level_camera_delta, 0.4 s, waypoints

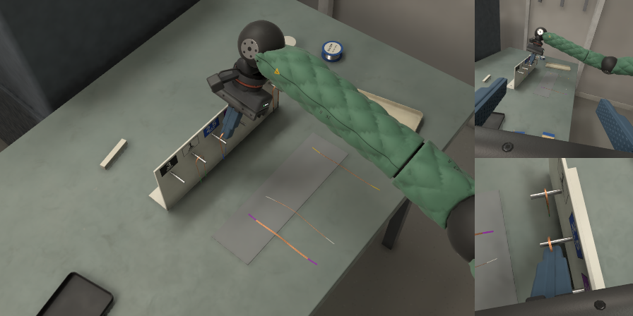R -78 889 697, -37 89 -28, -75 -10 66, 0. L -318 623 29, 50 14 85, 86 5 -51, 110. Camera 1811, -5 82 58, 100 6 0

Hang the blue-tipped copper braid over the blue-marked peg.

R496515499501500500515 L501499499500500500500
